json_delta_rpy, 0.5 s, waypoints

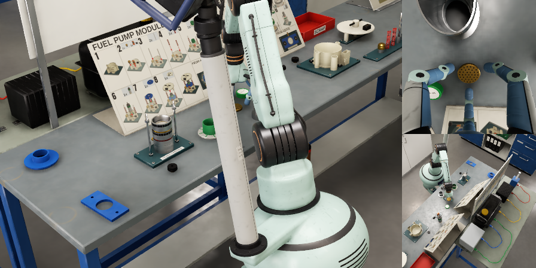R 342 -234 21, 1 0 -100, 50 87 0, 63, tips 0 -39 146, 35 20 146, -34 20 146. Base. Camera -821 972 910, 64 -57 -51, -69 -72 -5

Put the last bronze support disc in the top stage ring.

{"arm": {"position": {"x": 0.0, "y": -0.1, "z": -8.8}, "rotation": {"roll": -0.1, "pitch": -0.1, "yaw": 0.0}, "grip": 0.40, "thumb": {"thumb_x": 0.0, "thumb_y": 5.0, "thumb_z": 0.0}, "index": {"index_x": -4.9, "index_y": -2.1, "index_z": 0.6}, "middle": {"middle_x": 5.0, "middle_y": -3.1, "middle_z": -0.2}}, "base": {"forward": 0.0, "left": -0.2, "turn_left": 0.0}}
